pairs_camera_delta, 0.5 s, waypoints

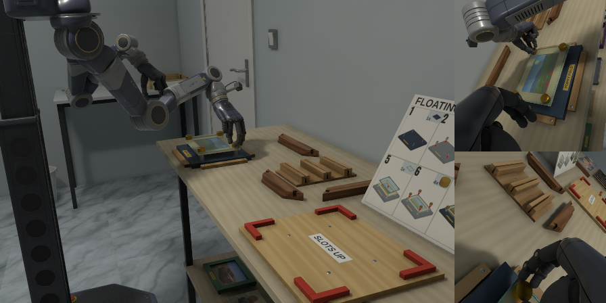R 25 -36 1514, 5 96 28, 56 21 -80, 20, tips 9 31 124, 27 66 126, 6 67 126, -10 41 58, -22 40 52. L -277 -200 1679, 5 96 28, -90 -8 44, 52, tips 15 -13 125, 23 -80 125, 6 -81 125, -10 -40 66, -21 -40 59. Base. Camera 463, -5 -96 -28

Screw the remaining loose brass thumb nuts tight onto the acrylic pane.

R: position x=+14 y=-39 z=-62 rotation rx=-0.6 ry=-8.9 rz=-2.7 grip=+33 thumb thumb_x=+5 thumb_y=-18 thumb_z=+1 index index_x=-2 index_y=+15 index_z=-1 middle middle_x=+0 middle_y=+14 middle_z=+0 ring ring_x=+0 ring_y=+0 ring_z=+5 little little_x=+0 little_y=-1 little_z=+3 | L: position x=-1 y=+0 z=+0 grip=+1 thumb thumb_x=+0 thumb_y=+0 thumb_z=+0 index index_x=+0 index_y=+0 index_z=+0 middle middle_x=+0 middle_y=+0 middle_z=+0 little little_x=+0 little_y=+0 little_z=+0 | base forward=+0 left=+0 turn_left=+0.0
